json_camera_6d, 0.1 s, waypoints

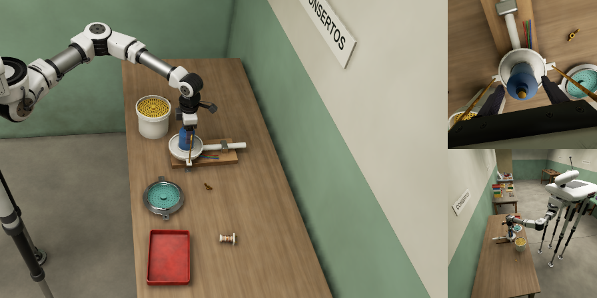R -137 -62 1491, -13 66 74, 20 75 -64, 77. Base. Camera 1200, 13 -67 -73
{"arm": {"position": [-0.137, -0.062, 1.491], "rotation": [0.971, -0.064, 0.228, 0.199, 0.745, -0.636], "gripper": 0.077}, "base": [0.000, 0.000, 0.000]}

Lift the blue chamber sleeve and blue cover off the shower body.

{"arm": {"position": [-0.138, -0.059, 1.495], "rotation": [0.972, -0.060, 0.227, 0.195, 0.743, -0.640], "gripper": 0.076}, "base": [0.000, 0.000, 0.000]}
